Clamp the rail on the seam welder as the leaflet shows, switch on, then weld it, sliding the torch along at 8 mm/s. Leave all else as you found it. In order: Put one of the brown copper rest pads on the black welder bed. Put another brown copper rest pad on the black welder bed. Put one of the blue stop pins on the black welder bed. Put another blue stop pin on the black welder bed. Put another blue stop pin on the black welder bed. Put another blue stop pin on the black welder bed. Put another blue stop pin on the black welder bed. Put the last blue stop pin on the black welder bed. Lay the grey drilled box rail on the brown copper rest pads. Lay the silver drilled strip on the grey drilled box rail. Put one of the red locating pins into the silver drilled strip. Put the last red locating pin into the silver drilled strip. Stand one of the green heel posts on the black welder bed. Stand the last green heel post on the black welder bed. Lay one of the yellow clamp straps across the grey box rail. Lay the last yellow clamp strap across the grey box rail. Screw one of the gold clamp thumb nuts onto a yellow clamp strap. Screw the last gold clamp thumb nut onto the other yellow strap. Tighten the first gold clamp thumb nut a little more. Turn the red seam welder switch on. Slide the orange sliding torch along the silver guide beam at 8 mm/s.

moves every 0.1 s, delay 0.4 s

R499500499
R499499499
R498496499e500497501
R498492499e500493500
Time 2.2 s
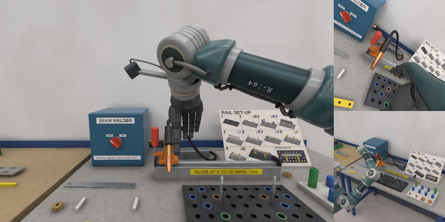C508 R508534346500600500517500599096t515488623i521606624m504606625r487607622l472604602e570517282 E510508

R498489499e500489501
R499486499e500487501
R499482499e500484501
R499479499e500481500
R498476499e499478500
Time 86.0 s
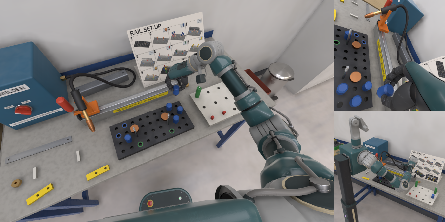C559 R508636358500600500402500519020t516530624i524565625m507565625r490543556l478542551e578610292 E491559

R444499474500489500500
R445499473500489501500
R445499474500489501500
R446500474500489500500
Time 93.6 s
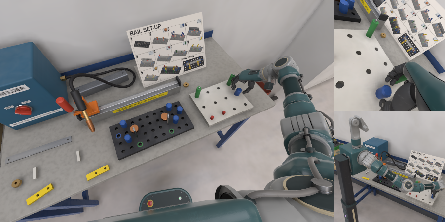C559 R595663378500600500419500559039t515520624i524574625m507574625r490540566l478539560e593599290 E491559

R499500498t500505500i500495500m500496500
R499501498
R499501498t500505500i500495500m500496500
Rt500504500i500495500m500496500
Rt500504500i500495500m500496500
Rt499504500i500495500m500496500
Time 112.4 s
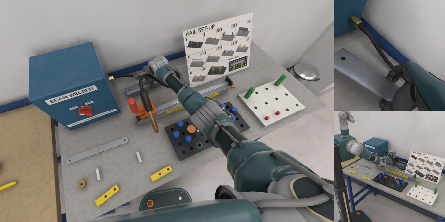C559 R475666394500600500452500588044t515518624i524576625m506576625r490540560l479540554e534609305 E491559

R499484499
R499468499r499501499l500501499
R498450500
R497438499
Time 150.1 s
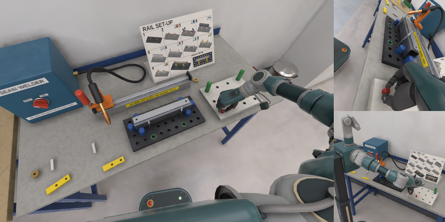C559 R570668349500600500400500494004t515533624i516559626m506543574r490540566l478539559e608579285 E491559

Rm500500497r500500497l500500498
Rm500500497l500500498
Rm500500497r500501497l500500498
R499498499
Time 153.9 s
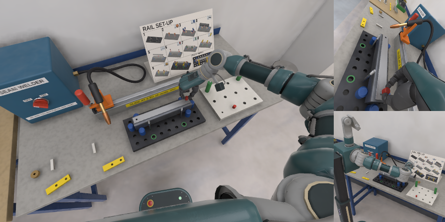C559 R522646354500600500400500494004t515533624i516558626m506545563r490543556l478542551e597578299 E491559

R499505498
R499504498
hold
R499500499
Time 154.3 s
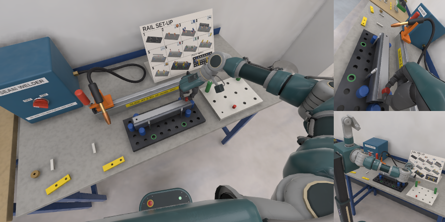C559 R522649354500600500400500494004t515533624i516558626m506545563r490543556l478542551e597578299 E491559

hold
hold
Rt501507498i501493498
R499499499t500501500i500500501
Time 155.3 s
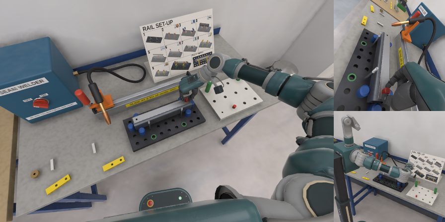C559 R522650354500600500400500494006t515531625i516560626m506545563r490543556l478542551e597579299 E491559

R539485499500497500500m500499507r500498507l501498506
R551494499500495500500l500499504
R558499500500495500500r500500503l500500503
R558500500500495500500m500500502r500500502l500500502e513493486
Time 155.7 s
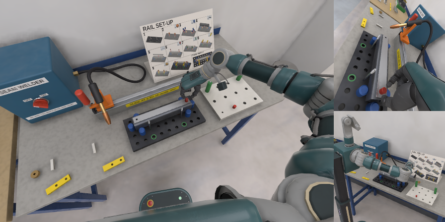C559 R525644354500600500400500494012t515527625i515565626m507544565r490542558l478541552e599576298 E491559

R558499500500496500500m500500502r500500502e511491489
R558499500500496499500m500500502
R558500500500495499500m500500502r500500502l501500501
R557501500499495499500
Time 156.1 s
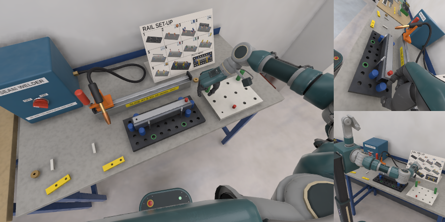C559 R545641355499600500401499488015t515526625i515568626m507543570r490541563l478540557e605573292 E491559

R553508500499496500500m499501502
R546517500500496500500
R531531499500497499500
R515540499
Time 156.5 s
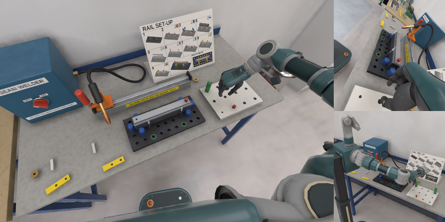C559 R569642355499600501402500481014t515526625i515568626m507543573r490541566l479540559e609571287 E491559

R503543498
R500539498e484518512
R499530498
R499522499
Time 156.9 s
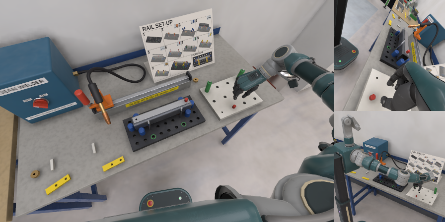C559 R585650356499600500403499477015t515526625i515568626m506544574r490541566l479540559e607573288 E491559

R499512499
hold
R499499498
hold
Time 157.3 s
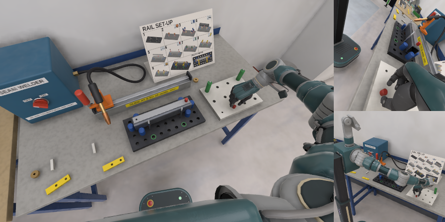C559 R586665356500600500403500477015t515526625i515568626m506544574r490541566l479540559e602581292 E491559

hold
Rt500506500i500493500
hold
Rt500506500i501492500
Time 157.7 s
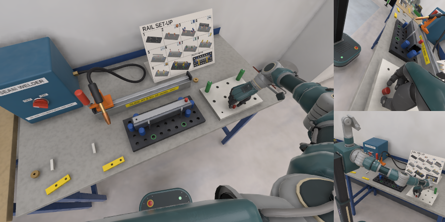C559 R586667356500600500403500477015t515526625i515568626m506544574r490541566l479540559e600582293 E491559

Rt500505500i501492500
Rt500505500
Rt501504499i501494498r500500499
Rt501510496i502489495m501500497r500500497l500500498
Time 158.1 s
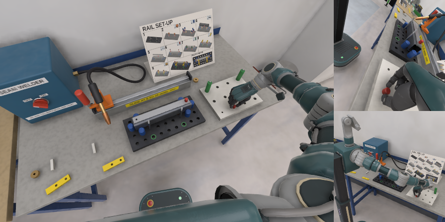C559 R586667356500600500403500477007t515531625i515562626m506544574r490541566l479540559e601582293 E491559

Rt502515494i503485493
Rm500500497r500500497l501500497
Ri502486495m500500497r500500497
Rm500500497r500500497l501501498
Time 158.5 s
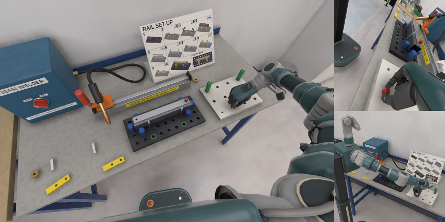C559 R586667356500600500403500477004t515532625i516559626m506544574r490541566l479540559e601582293 E491559

Rm500500497r500500497l500500498
hold
R499498499m500500497r500501497l500500498
R499491499
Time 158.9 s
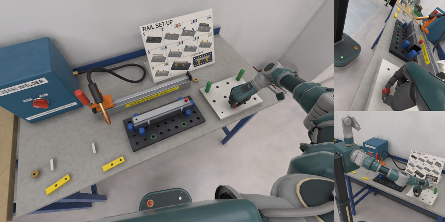C559 R586667356500600500403500477003t515533624i516558625m506544570r490541562l479540556e601582293 E491559

R499482499
R499472498m500500497r500501498l500501498
R499464498
R498453499
R495445498m500501499r499501499l500501499e514476491
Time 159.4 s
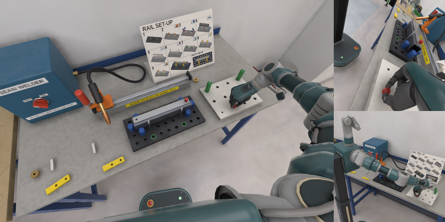C559 R586667356500600500403500477003t515533624i516558626m506544566r490541558l479540553e601582293 E491559

R485444496e513477491
R472451493e511480491
R456468489
R446484488
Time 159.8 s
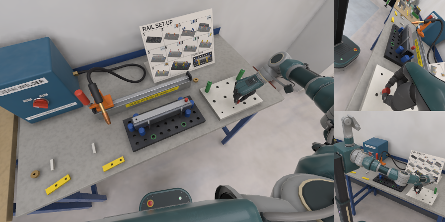C559 R586653356500600500403500477003t515533624i516558626m507544564r490542556l478541551e606576289 E491559

R440495487
R439498487
R439499486
R439499486e492503511
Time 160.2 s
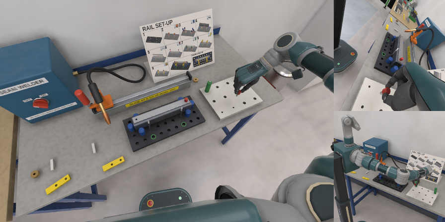C559 R576634354500600500403500477004t515533624i516558626m507545563r490543556l478542550e611567285 E491559

R439500486e490502514
R439499486
R439500486
R440499486
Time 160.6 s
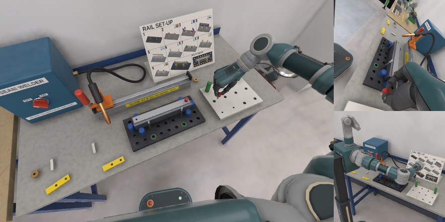C559 R552633349501600500403501477004t515533624i516558626m507545563r490543556l478542550e610569286 E491559

R439500486
R439499486e476507523
R439499486e472506525
R440499486e469506525
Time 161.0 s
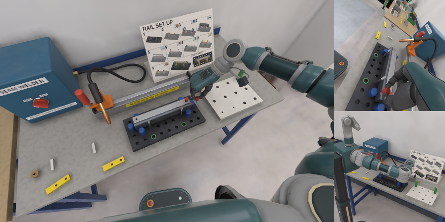C559 R529633344501600500403500477004t515533624i516558626m507545563r490543556l478542550e605570293 E491559

R439499486e465507525
R439499486
R439499486501500501500
R441501487
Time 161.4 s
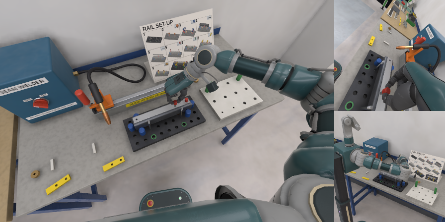C559 R505633338501600500403500477004t515533624i516558626m507545563r490543556l478542550e595574303 E491559

R450510488
R461519490e468510510
R478524494
R492522497
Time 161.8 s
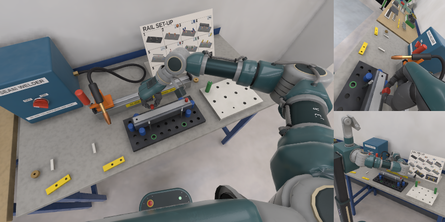C559 R481633333500600500403500477004t515533624i516558626m507545563r490543556l478542550e580577313 E491559

R500515499
hold
hold
hold
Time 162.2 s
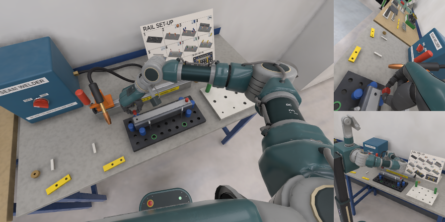C559 R465639330500600500403500477004t515533624i516558626m507545563r490543556l478542550e567581317 E491559

R499500498
R500501497
R502503496
R502504496
R501505497
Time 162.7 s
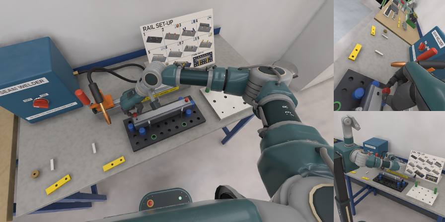C559 R465643330500600500403500477004t515533624i516558626m507545563r490543556l478542550e566583317 E491559

R499505498
R499505498
R499505498
R500505499
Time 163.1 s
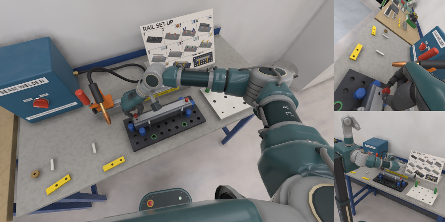C559 R466644329500600500403500477004t515533624i516558626m507545563r490543556l478542550e567583316 E491559

R499505499
R499505499
R499506499
R499506499
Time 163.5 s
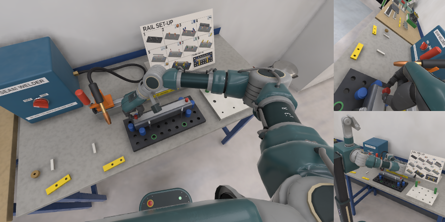C559 R466646328500600500403500477004t515533624i516559626m507545563r490543556l478542550e567584316 E491559

R499506498
R499505498
Rt503514496
hold
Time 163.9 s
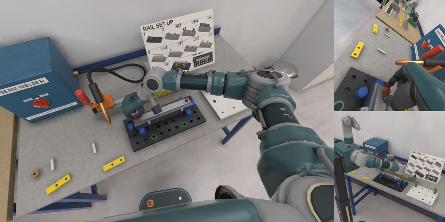C559 R466648329500600500403500477004t515533624i516559626m507545563r490543556l478542550e567585315 E491559

hold
Rt501507498i501492498
R499500499t499500500i500501500
R499499499t500499500
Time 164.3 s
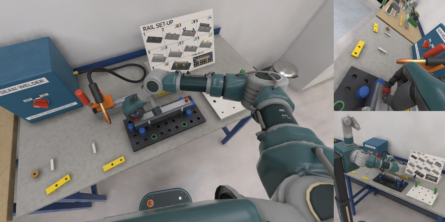C559 R466650329499600500403500477004t515533624i516558626m507545563r490543556l478542550e566586315 E491559

R499498499t500499500i500501500
R499492499t501498500i500502500
R501485500t500498500i499503500
R508479504t500492500i499509500m500498503r500499504l500499503
R518479509500501500500t500491500i499510500m500499503
R532486518500502500500t500494500m500499507r501497504l501498506
R542494525500503500500m500500505r500499505l501499503e529490491
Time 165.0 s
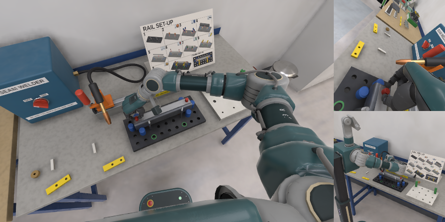C559 R466648329500600500403500477008t515530624i516561626m507545563r490543556l478542550e566586315 E491559

R548500528499503499500l501498503
R548499529500503499500m500500502r500501503l501499503
R548500528m500500502r500500502
R548500528500502500500m500500502r500500502
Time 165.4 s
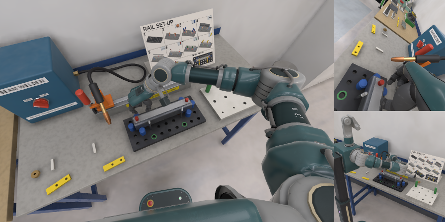C559 R475642334499600500402499479020t515522624i515571626m507543569r490540561l478540555e573582314 E491559

R548500528500503500500m500500502l500500501
R549499529500503500500m499500502e516495490
R549500528500503499500e513492493
R548499529500503499500m500500501
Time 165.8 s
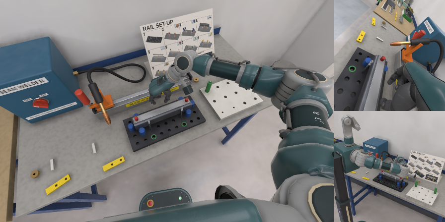C559 R494641346500600500402500482021t515522624i515572626m507543571r490541565l479539559e584579309 E491559

R548500528500503499500
R548499528500503500500
R548500528500503500500
R548499528
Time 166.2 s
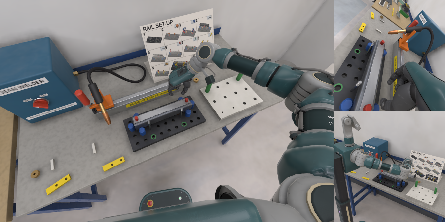C559 R514642358500600500401500486021t515522624i515572626m506543573r490541566l479539559e590578305 E491559

R548499528500502499500
R547500527500503499500e488497511
R542506524e482500513
R534513520501502499500e477504516
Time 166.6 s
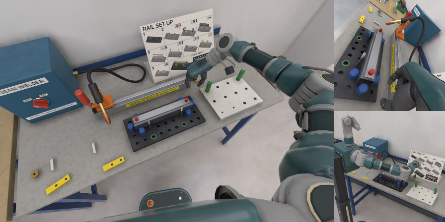C559 R533642370499600500400499490021t515522624i515572626m507543574r490541566l479539559e592577304 E491559

R519521511e477508512
R507525503
R499524498
R498519497
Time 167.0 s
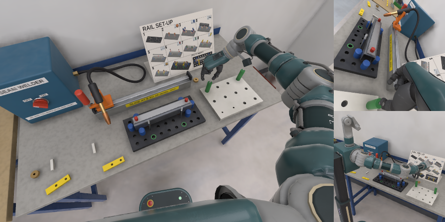C559 R551643381499600500400499493021t515522624i515572626m507543574r490541566l479539559e588577307 E491559

R499511498
R499504498
R499499498500500500500
hold
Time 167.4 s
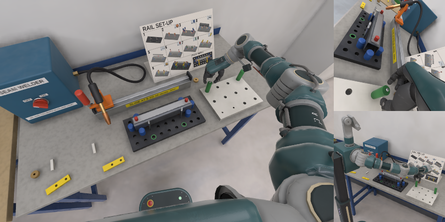C559 R555653383500600500400500494021t515522624i515572626m507543574r490541566l479539559e581580310 E491559

hold
R498498497t500505500i500493499
R498497497
R498497497t500505500i500494500
Rt500504500i500495500
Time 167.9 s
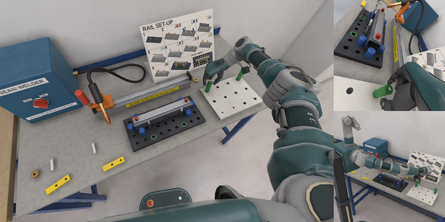C559 R555655383500600500400500494021t515522624i515572626m507543574r490541566l479539559e580582310 E491559

Rt500504500i500495500
Rt500501500i500499500
Rt501507498i502491497r500500499l500500499
Rt502516495i503483494m500500497r500500497l500500498
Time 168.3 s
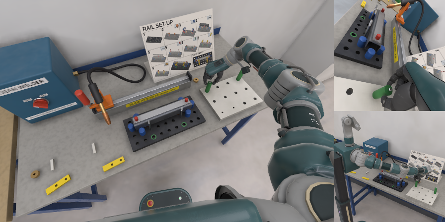C559 R555654383500600500400500494012t515527624i515566626m507543574r490541566l479539559e580582310 E491559

R499499497t502522492i504477491l501500497
Rm500500497r500500497l501501497
Rm500500497r500500497
R499498497t502521493m500500497l501501498
Rm500500497r500500497l500500498
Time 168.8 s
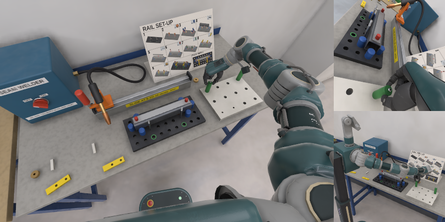C559 R555654383500600500400500494009t515529624i516563625m507543573r490541564l478539558e580582310 E491559

hold
Rm500500497r500501497l500500498
R499494498
R499486498m500500497r500501498l500501498
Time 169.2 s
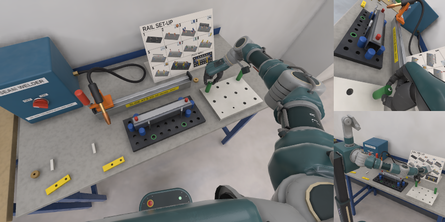C559 R555654382500600500400500494008t515530624i516563625m507543569r490541561l479540555e581582310 E491559

R499475498
R499466498
R497457495500499500500t503521493i503478492m500501499r499501499l500501499
R493449491500496500500e516478496
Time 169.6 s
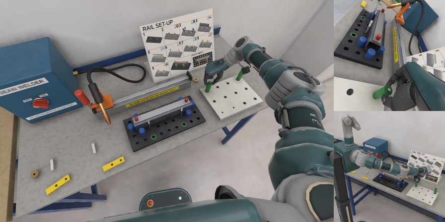C559 R555654382500600500400500494008t515530624i516563625m507543565r490541558l479540553e581582309 E491559

R488454482500491500500e516480495
R481470472500485500500e513488494
R477487465500481500500e509498494
R475496463500479500500e506500495
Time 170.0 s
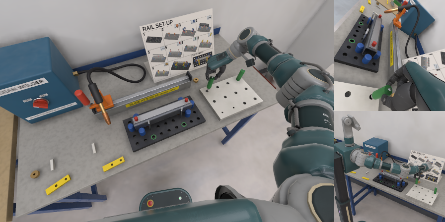C559 R555643382500600500400500494008t515530624i516563625m507544563r490542557l478541551e587577308 E491559

R475498463499479500500e503501497
R475499463499479500500e502501498
R476499463499480500500e501502499
R476499463500480501500e501502499
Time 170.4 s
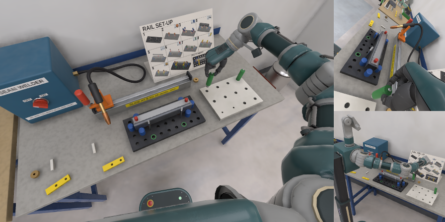C559 R548630373500600501403500476009t516530624i515563625m507544563r490542556l478542551e594571304 E491559

R475499463500479501500e499503500
R475499463499479500500t501521493m500501500r500501500e497502502
R475499464499479500500
R475499464500480500500
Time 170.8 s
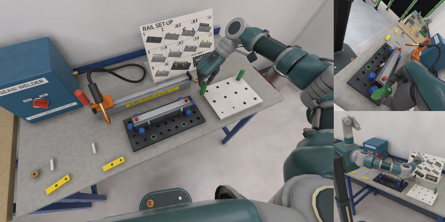C559 R539630358500600500414501449009t516530624i515563625m507544563r490542556l478542551e596571303 E491559

R476503464500480500500
R477512465500481500500
R482524473499485500500
R489537484499491500500
